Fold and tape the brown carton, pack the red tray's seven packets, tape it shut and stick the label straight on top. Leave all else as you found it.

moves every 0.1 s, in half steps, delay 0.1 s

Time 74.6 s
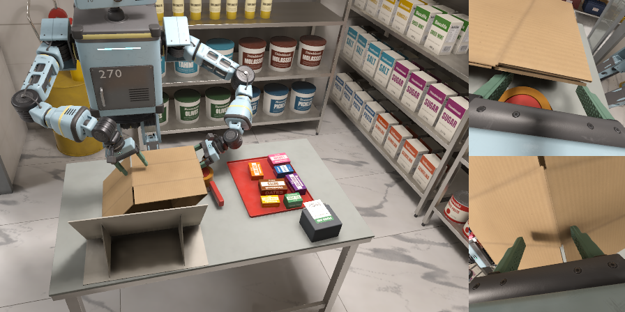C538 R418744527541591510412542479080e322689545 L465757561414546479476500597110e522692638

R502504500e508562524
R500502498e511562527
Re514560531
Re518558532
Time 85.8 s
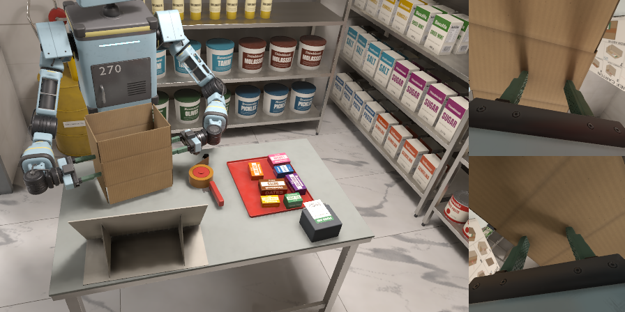C538 R386735522585501552454453575065e319726566 L445735557415500448552500415064e488720662

B494498516
B494498515
B495498514
B495498513
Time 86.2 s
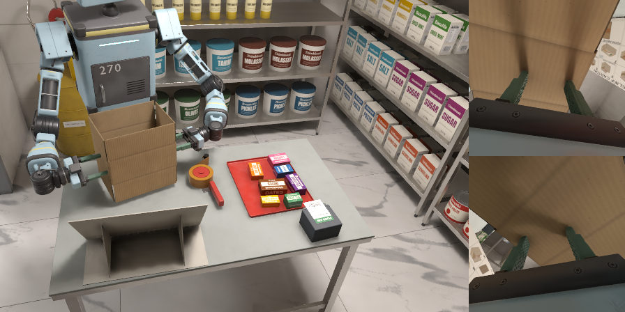C538 R390735524583501556451453573065e321726565 L447735562417500444556500417064e486720669

B496498512
B497499509
B497499507
B498500505
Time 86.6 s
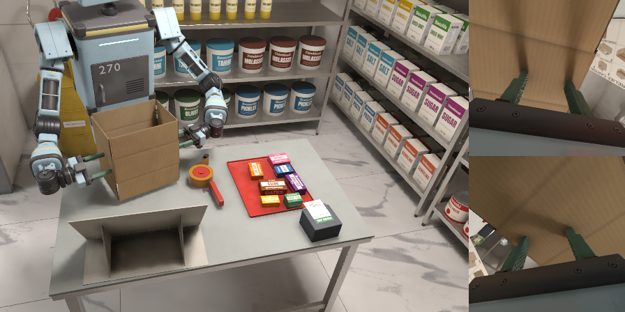C538 R393735526581501559448453572065e322726565 L449735565419500441559500419064e484720673

hold
hold
hold
hold
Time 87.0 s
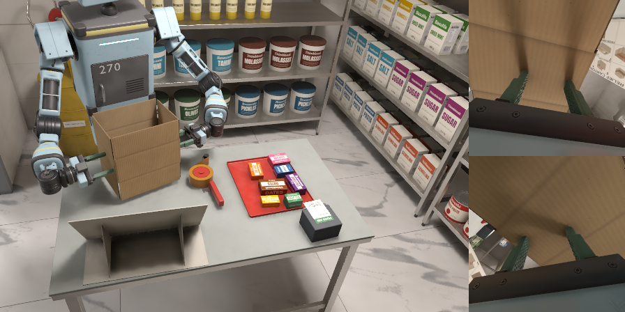C538 R394735526580501559448453571065e322726565 L449735566419500441559500419064e484720674

hold
R522518514 L478516490
R527534517502502498500 L472532485
R527534517 L470532484
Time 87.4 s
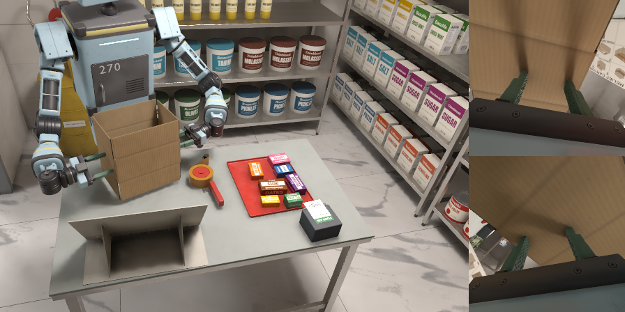C538 R394737526580501559448453571065e323726565 L449737566419500441559500419064e482721673

R525522517 L470520486
R518514512 L481512494
R507508503 L493512503
R490502488500502500500 L513504517
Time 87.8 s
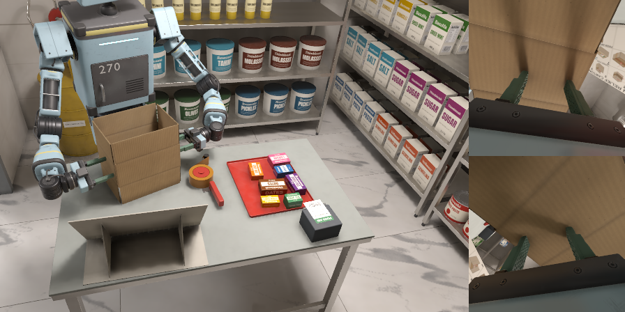C538 R393740526580499559447453571065e324725564 L449740566419499441559500419064e481722672

R472492476 L532494526
R473486479 L529486520
L511496508
hold
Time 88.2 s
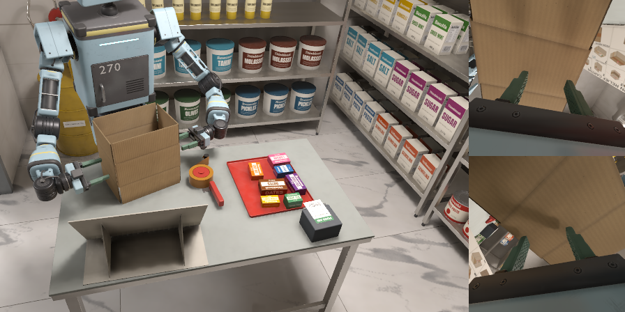C538 R390740523581499559448453571065e322723562 L453739570419500441559500419064e483721676

R500500498
hold
R500494500501500504495 L500492500499500496507
R498470500516502523500 L500450500495504473500
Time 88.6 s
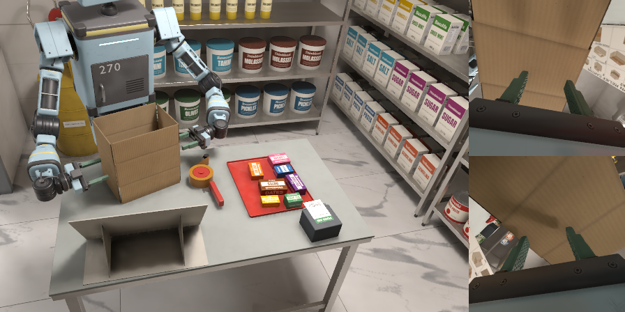C538 R390739523581499559448453571064e322723562 L454739570419500441559500419064e484720676

R498446500530506544496 L502404500491508450507
R498432500539508554500 L502380502489512437500e576400506
R498434502541508554495 L501386504491514437507e568394494
R498432498541510554500 L506382503491516437500
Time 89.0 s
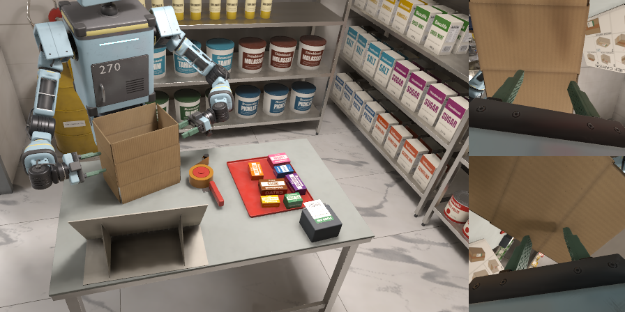C538 R389728523581513556471425559051e314723562 L453719570421527446548474417083e498702677

R498430498539514554495 L506382503493518440506
R498430500539516552500 L504380503493522440500
R498432500539518552496 L501382504495526440507
R498432498537522552500 L491392506499530443500
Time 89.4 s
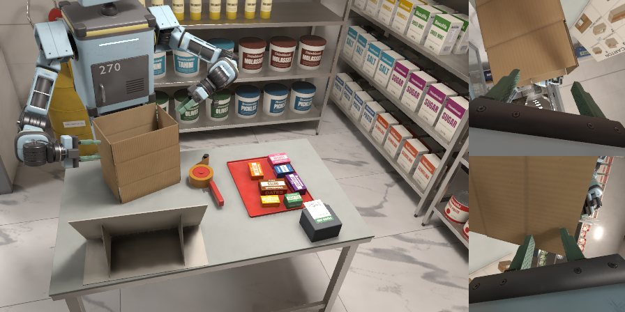C538 R389713522579530554511407535041e309716556 L455694571433558454518452414096e504680668

R498432500537524552495 L478406510500534445505
R498434502537526552500 L453432514502536445500e482410432
R504438503535528551496 L430456515504538448505
R514450511534532549500 L411484518508540449500
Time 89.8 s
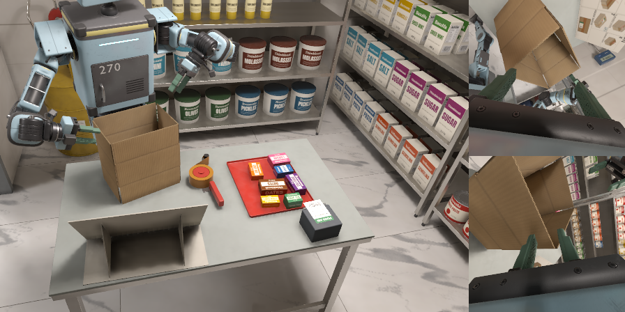C538 R389699522573546550551414504032e307705549 L448676574453582469475454415107e500661653

R525468519534534549496 L403510520509542451500
R540484528534536549500e526478482 L417538519513544454500
R552494536530538546500e537484487 L442562516515544454500
R560502540528540546500 L473594511518546457500
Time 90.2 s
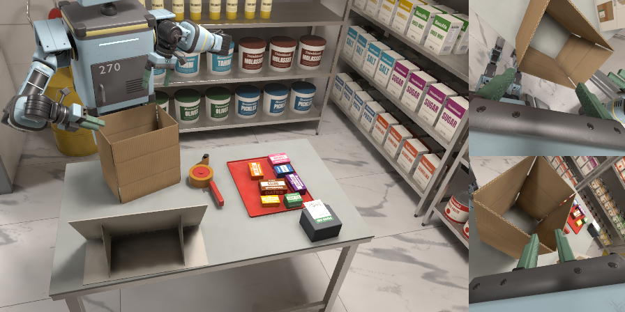C538 R396693527566561545575442469029e312700545 L429681578479597487436476427107e489653636

R560502540528544544497 L497606507519544463500
R558506539526546544500 L506576503512526478500
R557502541524546543500 L504526501503508493500
R557500541523548541500
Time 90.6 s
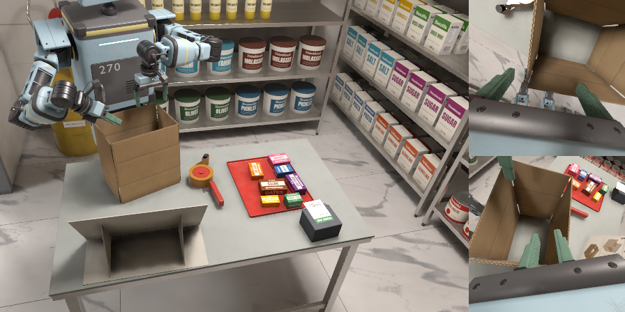C538 R408694535556574537573476436026e322695542 L428698579500600500417500444107e484657630

R554502539521548539500
R532502522514530525500
hold
R498502500500502500500
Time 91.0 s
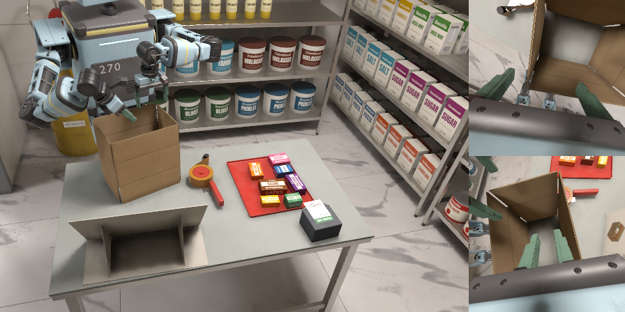C538 R417694542548582532556500417026e330692541 L428698579500600500417500444107e484657630

hold
hold
R535530511500496500500 L491522506500498500500
R564558518 L482544511
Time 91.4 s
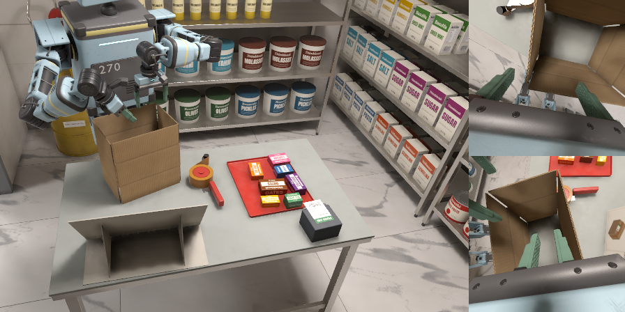C538 R418694542548582532555499417026e331693542 L428698579500600499417499444107e484657630

R565568512502496500500 L478554520500498500500e500522498
R549556497500498500500 L476548528
R534536482 L476532532
R517510475 L478514529
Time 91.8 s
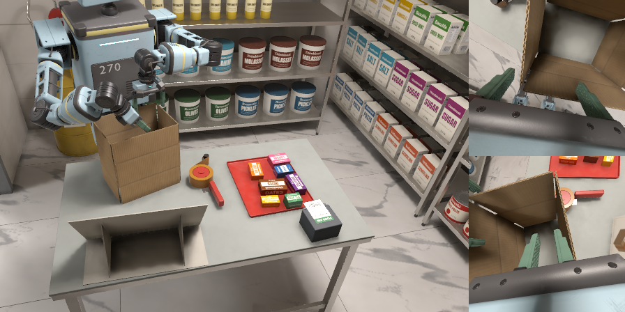C538 R430708543547582534558501418026e339696545 L423709584500600500418500443107e484662630

R474484485501502496500e480504498 L500504502
R429466497503502493500 L519500473
R406466491511500484500 L528498460
R402472480517498477503 L526498460
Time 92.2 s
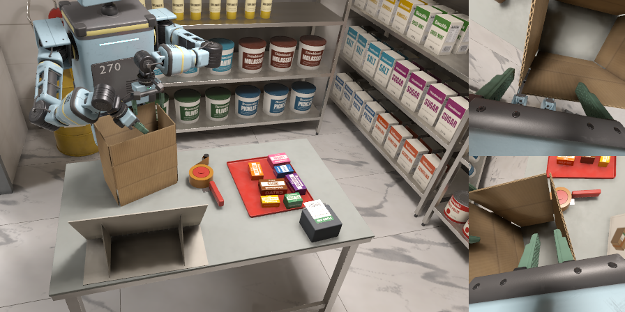C538 R422703541550579535557500418026e328698544 L424709583500600499418499443107e484662630

R401476473519500473500 L525500462
R403476474522500470517 L525502466
R404486480527498464500 L524502468
R403496484530498461523e416548547 L524502472
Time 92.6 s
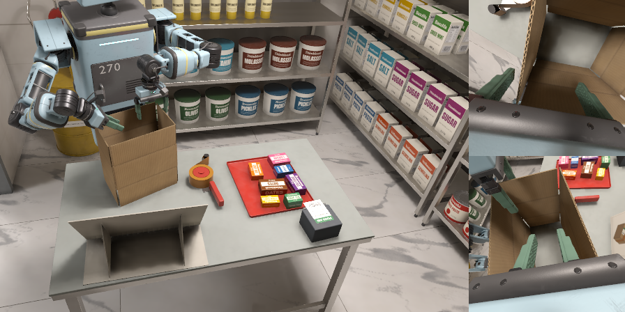C538 R401698535566560546557500418046e307705548 L429710575500600500418499443107e483663629

R407506489530500457500e428554558 L514502482
R416518494531500455520e441558564
R446544506533498453500 L500500500
R477566516533498455500
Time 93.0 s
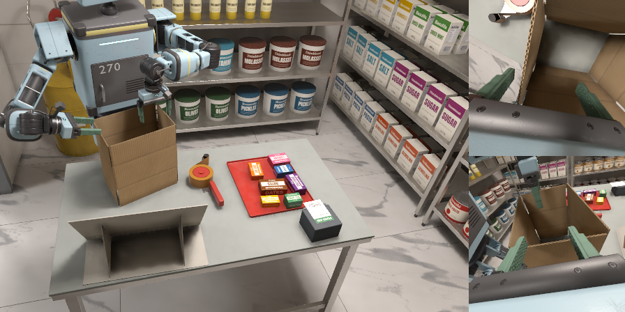C538 R382701534580524555557499418080e295717562 L432710572500600500418499443107e483663629

R495548513522500471500
R501518506
hold
hold
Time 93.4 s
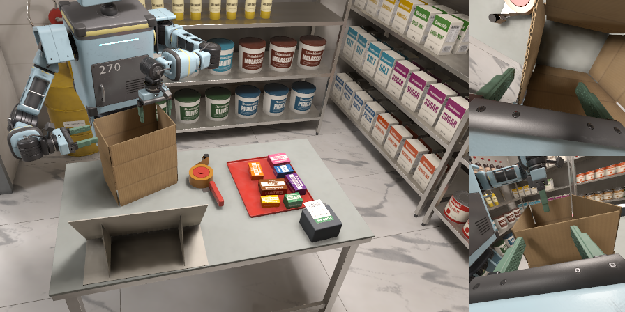C538 R381708536582503557557500418080e296723568 L432710572500600499418499443107e483662629

hold
hold
R520502504494504509500 L483500495500506500500
R539502507488510518500 L466502487500510500500
R544502516480508531500 L461504479
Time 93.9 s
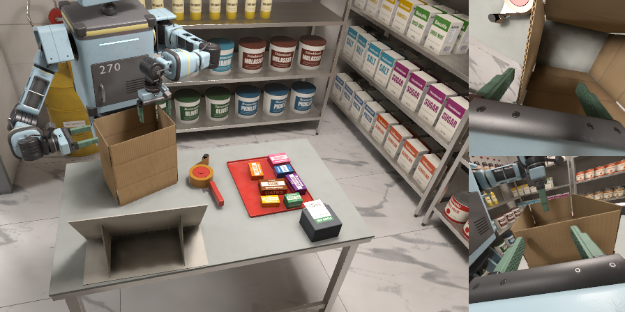C538 R384709536583508555555500417080e295723567 L429710571500600500416499445107e481663627

R538506525474502542500e496468469 L466508473
R531510530471500545500e498464465 L471510472500500500500
R527514531471500545500e503462462 L477512471
R523520527471500545500e511464461 L480516474
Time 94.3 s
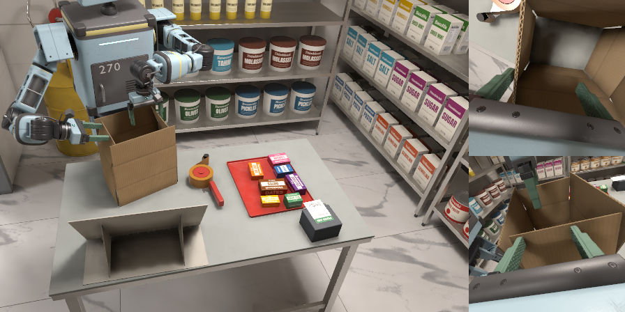C538 R391710542576543548554500416080e295715560 L423711566500600500415501447108e474663621

R524524525474500542500 L482520478
R523536521482500529500 L481526480
R519550516492500513500 L479534482
R507562505500500498500 L473542481
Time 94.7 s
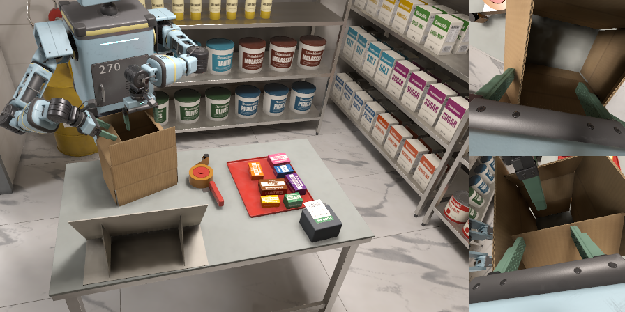C538 R396716546562569539553500415079e299711555 L419715561500600501415501447108e469665618

R495562495506500489500 L473544481e476518487
R491544492506500491500 L482532486e487510493
hold
R498504498
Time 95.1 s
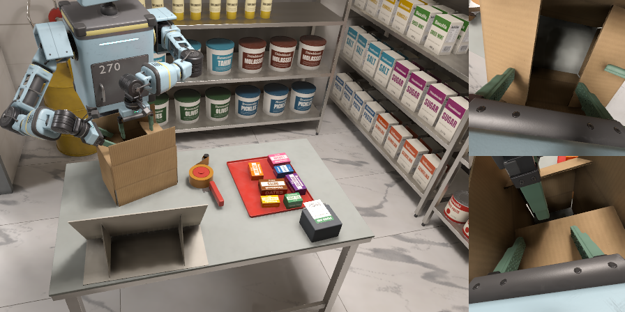C538 R395726546565564541553501415080e296715559 L414722558501600501415501447107e465668616

hold
hold
L488514488500496500500
R495500493500500498479 L475524479500490500500
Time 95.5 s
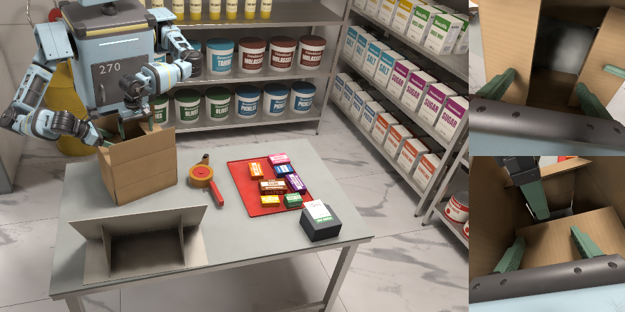C538 R395726547565564541553500415080e296715559 L414722558500600500416500446108e464668616

R469488470503496494500 L477532481
R443474445504494491467 L488534490
R438466429507494487500 L496526497
R453462426511494484494 L500516500
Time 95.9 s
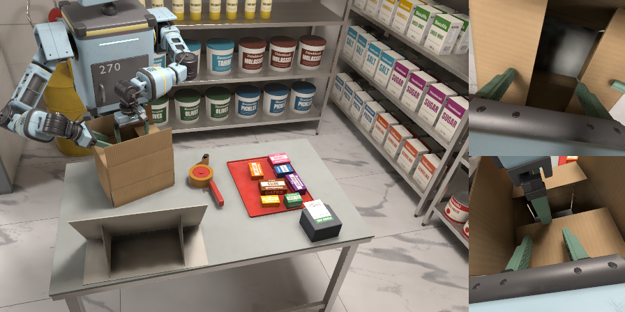C538 R387722539566560544556500417041e292711558 L410728555501600500418501443107e460671614

R485458420519496477500 L500508500500500502503
R516456414524500472500e571496471
R537456411526500470500
R546458417526500472500
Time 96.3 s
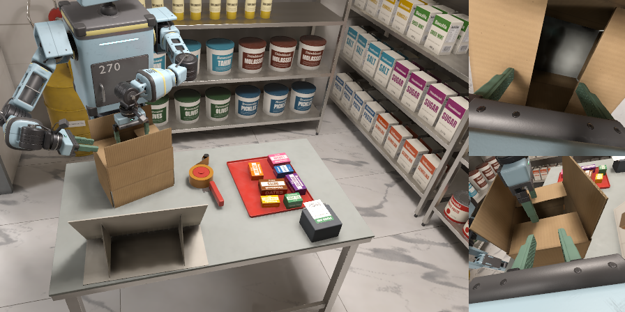C538 R386713521575540553557502418039e305709552 L410728555500600500418500443109e460671614

R559470444518500481500
R570482476508500491496
R570492507
R560496526500502500464
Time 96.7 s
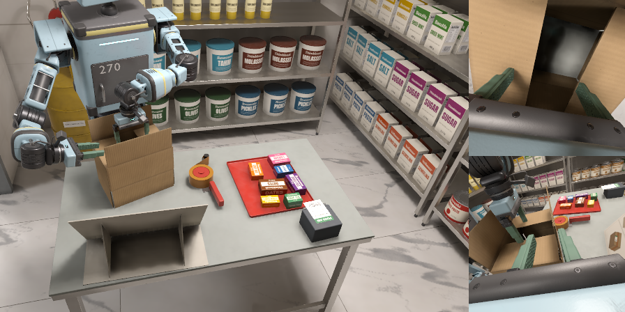C538 R398707511578525557558504419035e320704547 L410728555500600500418500443109e460671614

R536500523
hold
hold
R500502502498500500500
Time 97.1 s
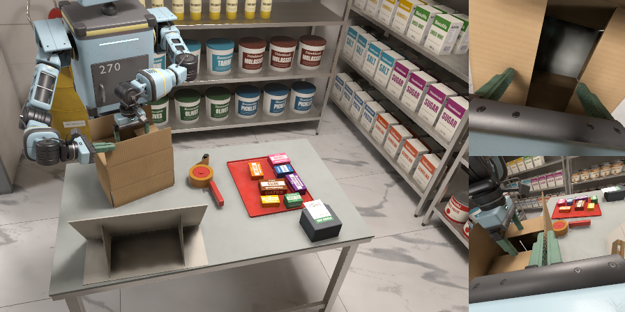C538 R405707515579525556557503418003e321706548 L410728555500600500418500443110e460671614

R491504515480500486500
R480508529458500472500e455546532
R473512536448502464500e447556543
R473518536446502463500e448554547
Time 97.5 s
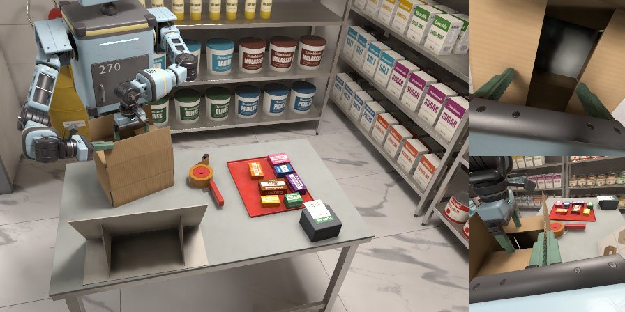C538 R402707519582525551556478420003e313713553 L410728555500600500418500443110e460671614

R476522532446502463500
R476528530446502463500
R479532527446502461500
R481536523446502461500
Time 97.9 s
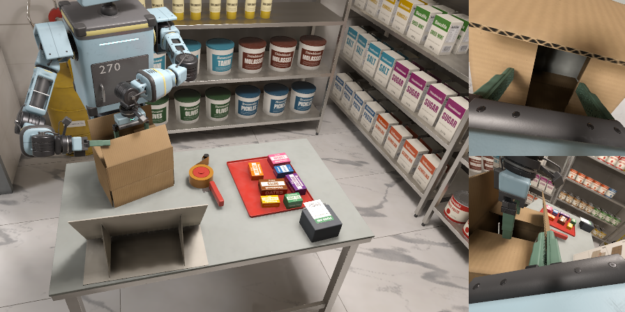C538 R397712526589520542544435438003e305723564 L410728555500600500418500443110e460671614

R485540517444502461500
R487542514444502461500e503542558
R490544510446502461500e514540556
R493544507448502462500
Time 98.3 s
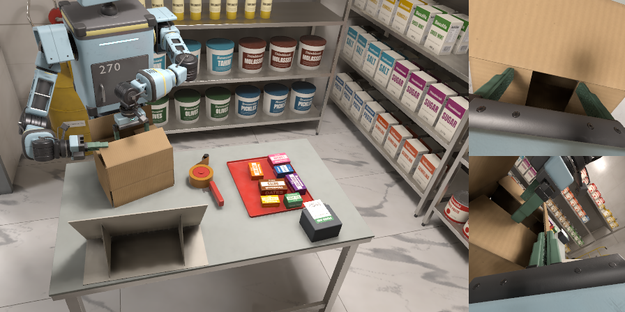C538 R394720531593510537522407470003e304732576 L410728555500600500418500443110e460671614

R495530503464502473500
hold
hold
hold
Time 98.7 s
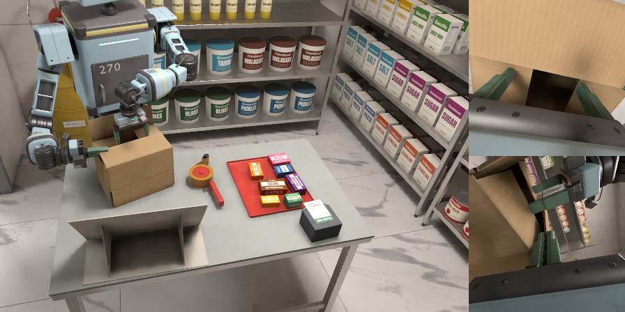C538 R393725532593504535508401489003e305734579 L410728555500600500418500443110e460671614

L502464502498502502500
L503426507495508505489
L506414511486522512500
R500498498502502500500 L511426518478536518485e568476537
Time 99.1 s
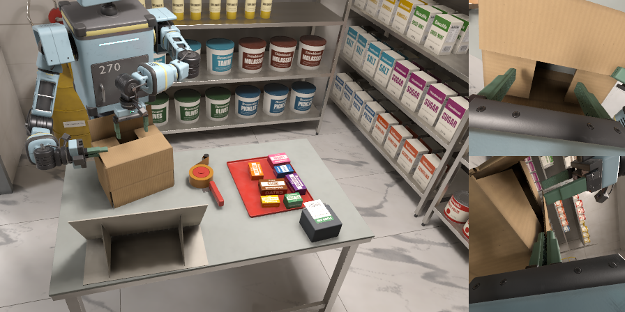C538 R393724532594504535508401489003e305734579 L411716556496600494414493450099e465666616

R496482489522502514500 L514434523471544523500
R490464480543502529513 L513438527467548526489
R492456476553500534500 L513446531465550524500
R500460476556500537517 L516456536463548522489
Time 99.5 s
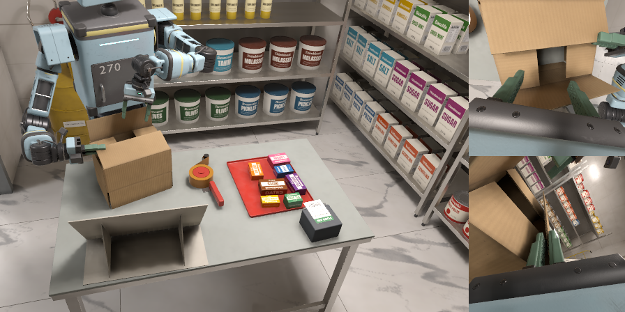C538 R392718528593511535525410463016e302729573 L414702562473593476406469487077e482667628

R505464472556498537500e506458444 L521466541460546519500
R498468467551498534500e512456445 L526474546458544519490
R468480455534500523500e498460459 L529484552454542516500
R439492448514500511500e485468473 L529494554451540513492
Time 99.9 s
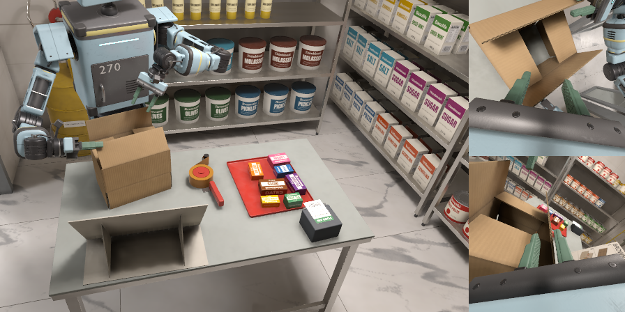C538 R389712520589519541543437436025e302720562 L419696572451578461413460530056e496676648

R451498466 L527504554449538513500
R484500489500500500500 L525510551449536511495
R500500500 L528520548445532510500
L525528541446528508500
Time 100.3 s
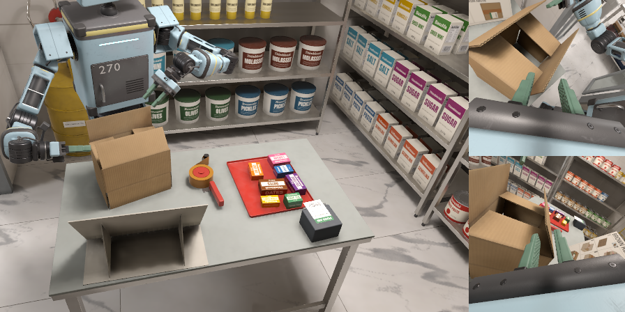C538 R383711516589520541544438435025e300718560 L425698583433555450429473565043e503688673

L520536536448524507500
L514538531450520505500
L506536521457516504496
L491526504469512504500
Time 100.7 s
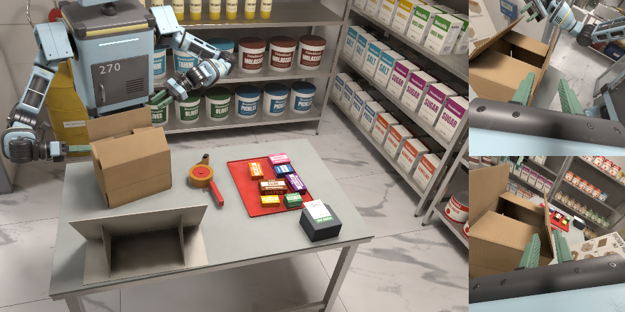C538 R383711516589520541544438435025e300718560 L428705590423532445441496581039e500699691

L472516487479508502497
L455508471e487520459
L455504469498502500464
L475500483
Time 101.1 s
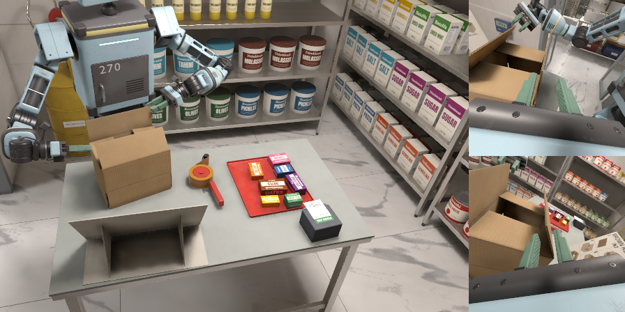C538 R383711516589520541544438435025e300718560 L420707586420525445444504583022e497705685

hold
hold
L503500494507500505500
L512504480529500520500
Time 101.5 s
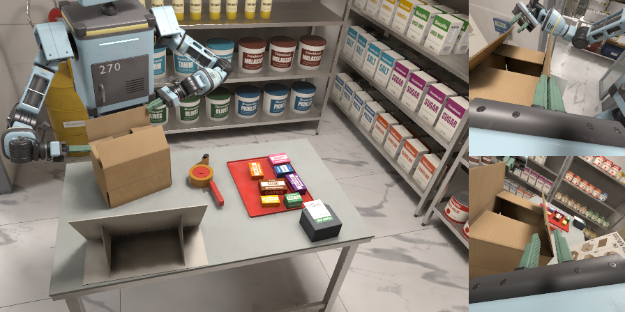C538 R383711516589520541544438435025e300718560 L420707585420526446444501583002e497705683

L522508468547500531500
L525512464554498537500
L525518464556498539500
L525524466556498539500e491504464
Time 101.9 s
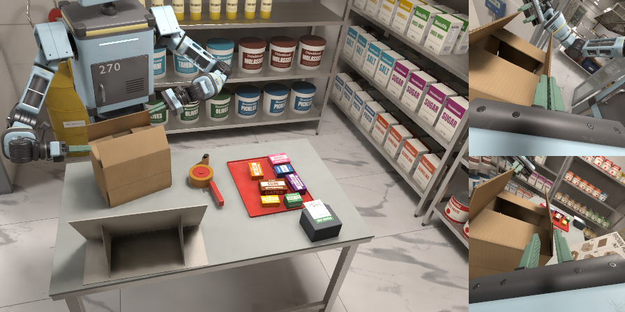C538 R383711516589520541544438435025e300718560 L424709578413523456450458576002e494707675

L522528468556498537500
L522540471560498538500
L519554477562498538500
L516566481564500538500
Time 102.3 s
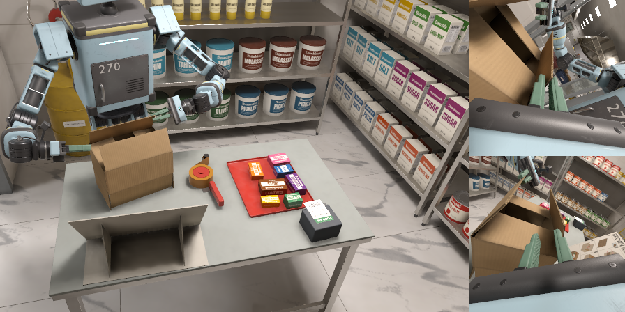C538 R383711516589520541544438435025e300717560 L429711571408513462467422553011e491708668

L513580486566502537500
L511544484558500537500e482510474
L506530491538500523500
L500498500495498495500
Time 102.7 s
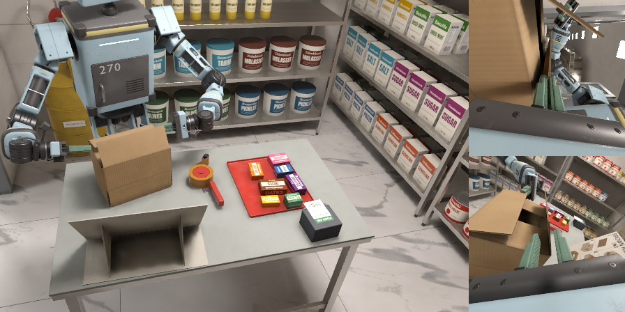C538 R383711516589520541544438435025e300718560 L431723568406504467490402517002e487711663

L494470509461498470513
L491460517448500462500
L492462523446500461517e525480531
L495466528444500461500e526480537
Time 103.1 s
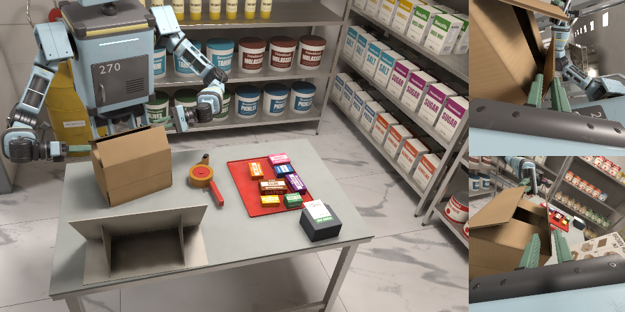C538 R383711516589520541544438435025e300718560 L429716572408515463467419548025e491708668

L511470537453500467500
L546482549473500481500
L560494550489500494500
L537498529
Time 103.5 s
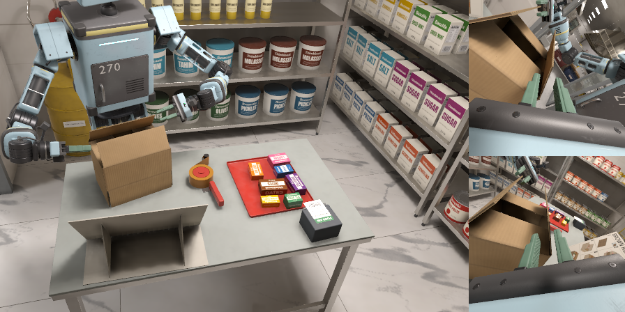C538 R383711516589520541544438435025e300718560 L437711581412521458455439565025e496705680

L509500508
hold
hold
hold
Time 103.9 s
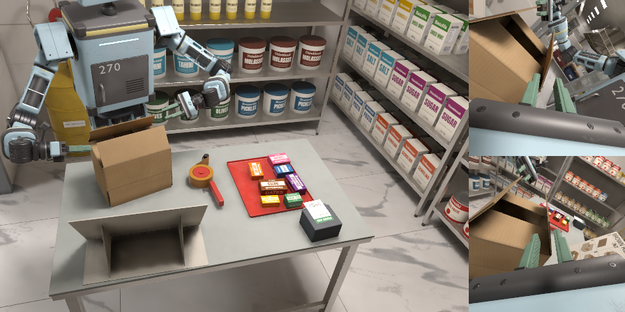C538 R383711516589520541544438435025e300718560 L438711582411520458456439565025e496705681

R457506492491498527512
R412514481480494551523
R391512475476494561500
R390516477476494561510
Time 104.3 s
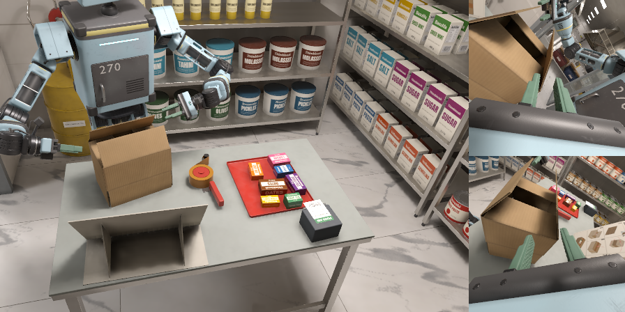C538 R368713513577550540563448443048e290707556 L438711582411520458456439565025e496705681

R390512477476496563500
R390510477476496563507e448420486
R387508475474494560500e447412490
R385508472474494560506e456422496
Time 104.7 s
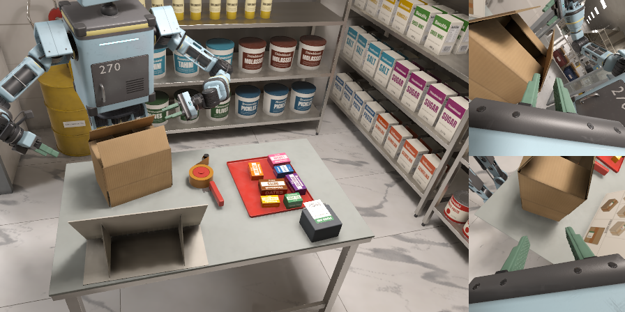C538 R344715507544585530584472453063e278690553 L438711582411520458456439565025e496705681

R385508472476496561500e463434501
R393504474477496557500
R434500486485498536500
hold
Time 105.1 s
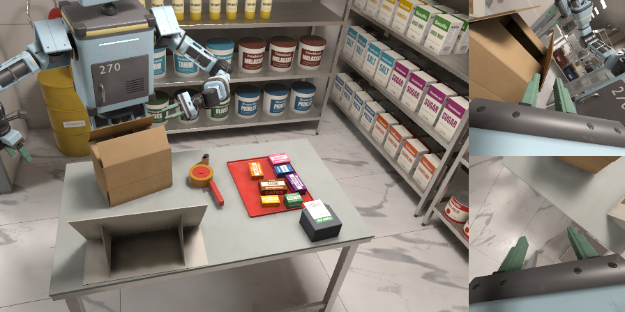C538 R322716503508598516591499458069e272679553 L438711582411520459456439565025e496705681

R500502500
hold
hold
hold
B501502503
